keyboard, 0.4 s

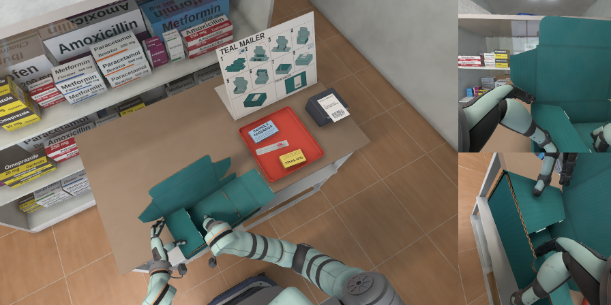R -36 972 165, 36 93 3, -72 25 64, 80, tips 14 -6 103, 18 83 106, 3 90 105. L -180 911 147, 41 64 66, 76 17 -63, 81, tips 11 11 101, 18 -86 105, 3 -90 105. Base. Camera 1719, 0 91 42, 100 0 0

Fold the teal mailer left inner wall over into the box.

R> x15 L> d9 f3 w4 k7 e11 j1 thumb 1 0 1
